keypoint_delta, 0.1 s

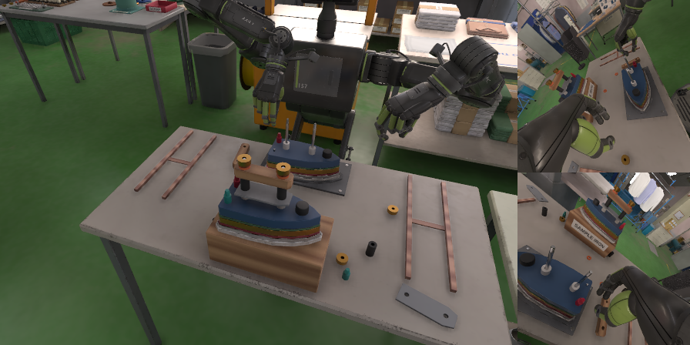R 41 513 869, 0 100 0, -37 0 -93, 15, tips 15 32 124, 24 62 126, 6 62 125, -9 40 66, -21 39 59. L 330 444 685, 0 100 5, 100 0 7, 29, tips 15 -25 124, 24 -69 125, 6 -69 125, -10 -41 66, -22 -39 59. Base. Camera 667, 0 64 77, 100 0 0

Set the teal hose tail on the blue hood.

R476491507498500505507500493t500500500i500500500m500500500l500500500 L500500500504501500495501499t500500500i500499500m500499500r500500500l500500500
